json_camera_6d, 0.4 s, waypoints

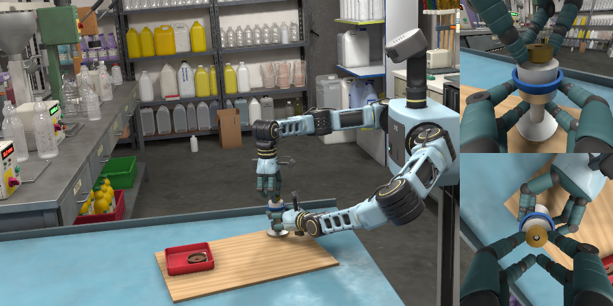R 131 139 1785, 9 96 27, -37 28 -89, 26, tips 18 -21 131, 19 22 132, -19 7 127, -19 -8 127. L 155 207 1793, -50 -1 87, 85 -21 49, 45, tips 19 32 130, 19 -29 131, -19 -15 131, -19 19 130. Base. Camera 771, -8 -96 -27
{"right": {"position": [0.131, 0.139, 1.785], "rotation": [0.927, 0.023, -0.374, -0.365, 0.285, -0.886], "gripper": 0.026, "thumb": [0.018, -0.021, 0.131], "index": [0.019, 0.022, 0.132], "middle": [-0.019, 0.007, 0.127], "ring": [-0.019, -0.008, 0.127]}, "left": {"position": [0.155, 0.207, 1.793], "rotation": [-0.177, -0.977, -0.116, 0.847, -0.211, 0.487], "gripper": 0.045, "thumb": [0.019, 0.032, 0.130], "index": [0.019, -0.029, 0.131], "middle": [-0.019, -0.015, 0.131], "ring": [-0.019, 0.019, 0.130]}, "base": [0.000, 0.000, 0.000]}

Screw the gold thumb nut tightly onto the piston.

{"right": {"position": [0.132, 0.143, 1.771], "rotation": [0.898, -0.195, 0.394, 0.431, 0.213, -0.877], "gripper": 0.040, "thumb": [0.018, -0.028, 0.131], "index": [0.019, 0.028, 0.131], "middle": [-0.019, 0.023, 0.130], "ring": [-0.019, -0.023, 0.130]}, "left": {"position": [0.155, 0.207, 1.793], "rotation": [-0.176, -0.977, -0.119, 0.847, -0.212, 0.488], "gripper": 0.030, "thumb": [0.019, 0.008, 0.123], "index": [0.019, 0.010, 0.113], "middle": [-0.019, 0.019, 0.110], "ring": [-0.019, -0.016, 0.111]}, "base": [0.000, 0.000, 0.000]}
